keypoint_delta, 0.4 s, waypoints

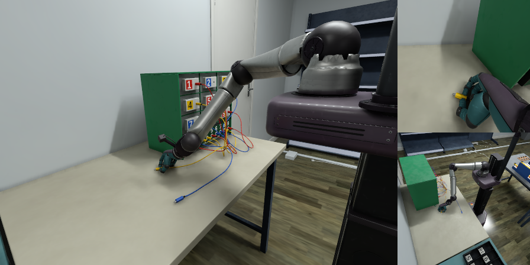R -188 422 765, -50 86 -12, -29 -3 96, 1, tips 19 34 105, 20 57 108, 7 44 66, -10 40 59, -21 39 53. Base. Camera 418, -1 31 95, 100 3 0

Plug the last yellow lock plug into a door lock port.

R500482500498499504501499495t500515493i502485491m500501496r499502498l500501499 B500500500
